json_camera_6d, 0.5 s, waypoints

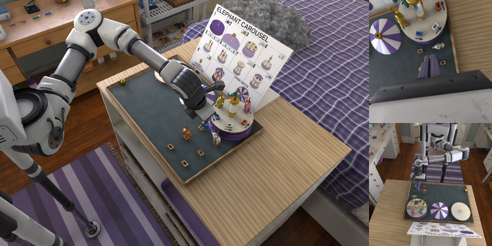R 73 -18 908, 30 40 87, 59 64 -50, 3. Base. Camera 858, 0 -62 -79
{"arm": {"position": [0.073, -0.018, 0.908], "rotation": [0.752, -0.658, 0.039, 0.586, 0.639, -0.499], "gripper": 0.003}, "base": [0.000, 0.000, 0.000]}

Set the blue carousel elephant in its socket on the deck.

{"arm": {"position": [0.127, -0.083, 0.944], "rotation": [0.825, -0.563, -0.043, 0.450, 0.701, -0.554], "gripper": 0.000}, "base": [0.000, 0.000, 0.000]}
